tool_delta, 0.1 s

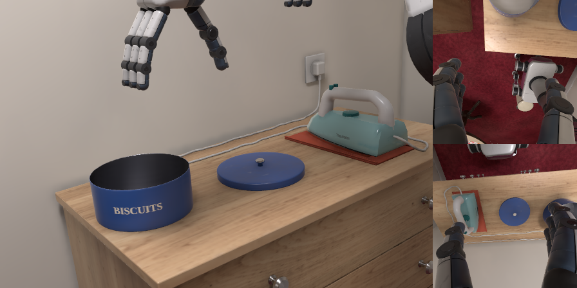R 201 40 953, 0 100 0, -81 0 -58, 126, tips 0 -75 145, 23 74 147, 0 74 147, -23 74 147. L -64 118 727, 0 100 0, 81 0 58, 126, tips 0 76 145, 23 -74 147, 0 -74 147, -23 -74 147. Camera 426, -3 31 95, 100 8 0

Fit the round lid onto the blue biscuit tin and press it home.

Lt500499500i500501500m500501500r500501500
